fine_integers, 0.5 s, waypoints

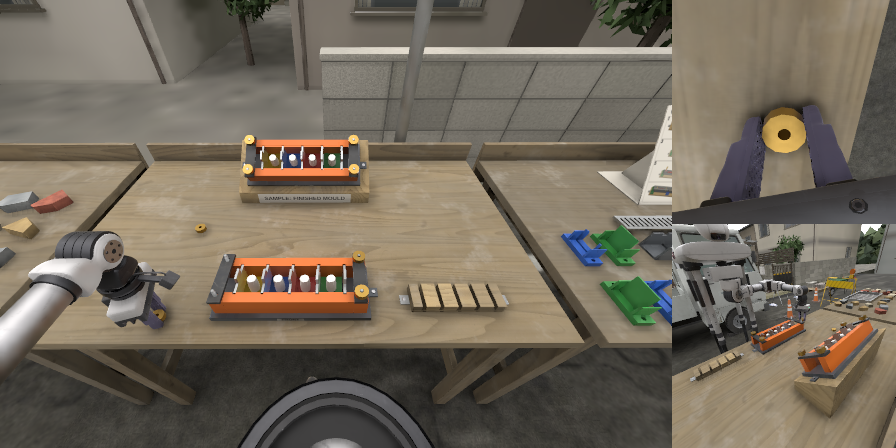R 520 396 16, -1 0 -100, -95 -30 1, 29. Base. Head 0 45. Camera 251 0 573, 71 0 -71, 0 -100 0
51988,39584,1562,25290,-18588,-75,2886,0,0,0,5,7862

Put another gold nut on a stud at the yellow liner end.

51990,36584,6562,29420,-10986,-80,2390,1,-65,-1,1,7863
